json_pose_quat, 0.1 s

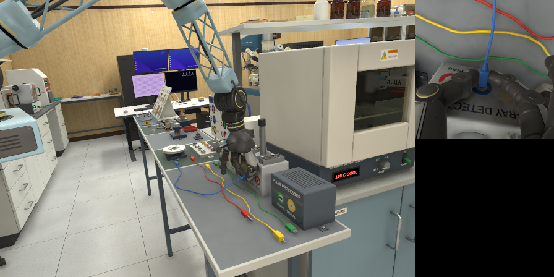R 752 -176 909, 15 -3 -99, 14 99 -1, 8, tips 0 -19 174, 30 97 175, 0 12 177, -30 106 172. Camera 100 -828 1308, 59 76 -27, 78 -62 -8
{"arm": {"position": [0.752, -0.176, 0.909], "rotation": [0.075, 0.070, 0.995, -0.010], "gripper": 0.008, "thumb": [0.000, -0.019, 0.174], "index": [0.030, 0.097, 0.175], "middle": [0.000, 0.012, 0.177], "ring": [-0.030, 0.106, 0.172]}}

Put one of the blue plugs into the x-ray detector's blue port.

{"arm": {"position": [0.748, -0.174, 0.908], "rotation": [0.072, 0.070, 0.995, -0.009], "gripper": 0.000, "thumb": [0.000, 0.014, 0.156], "index": [0.030, 0.096, 0.176], "middle": [0.000, -0.036, 0.142], "ring": [-0.030, 0.106, 0.171]}}
